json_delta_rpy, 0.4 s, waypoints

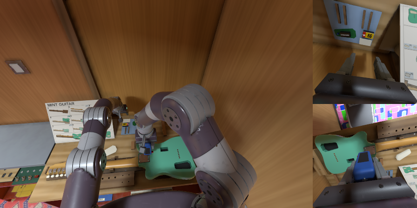R 369 4 251, 1 0 -100, 0 100 0, 46. L 707 169 146, 42 -2 -91, 3 100 -1, 56. Base. Camera 24 -8 883, 71 -7 -70, -10 -99 0

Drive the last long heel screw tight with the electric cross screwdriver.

{"right": {"position": {"x": -0.6, "y": -0.3, "z": -6.3}, "rotation": {"roll": 0.0, "pitch": 0.1, "yaw": 0.0}, "grip": 0.38}, "left": {"position": {"x": 0.4, "y": 0.1, "z": -0.2}, "rotation": {"roll": 0.1, "pitch": 0.0, "yaw": 0.0}}, "base": {"forward": -0.2, "left": 0.0, "turn_left": 0.0}}
